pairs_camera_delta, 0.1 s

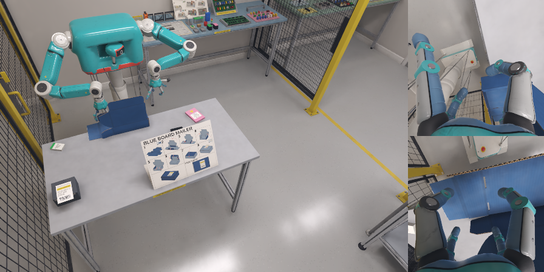R -663 -139 1743, -5 69 72, 82 44 -36, 99, tips 0 -57 123, 57 0 123, 0 56 123, -56 0 123. L -334 -304 1863, -5 67 74, 80 47 -37, 47, tips 0 30 112, 92 0 112, 0 -30 112, -97 0 108. Base. Camera 2185, 5 -68 -74

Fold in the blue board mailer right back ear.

R: position x=-48 y=+6 z=-10 rotation rx=-0.3 ry=+4.7 rz=+5.2 thumb thumb_x=+0 thumb_y=+0 thumb_z=+0 index index_x=+0 index_y=+0 index_z=+0 middle middle_x=+0 middle_y=+0 middle_z=+0 ring ring_x=+0 ring_y=+0 ring_z=+0 | L: position x=+0 y=+0 z=+0 grip=-1 thumb thumb_x=+0 thumb_y=+0 thumb_z=-1 index index_x=+4 index_y=+0 index_z=-4 middle middle_x=+0 middle_y=+0 middle_z=+0 ring ring_x=-1 ring_y=+0 ring_z=-1 | base forward=+0 left=+0 turn_left=+0.0
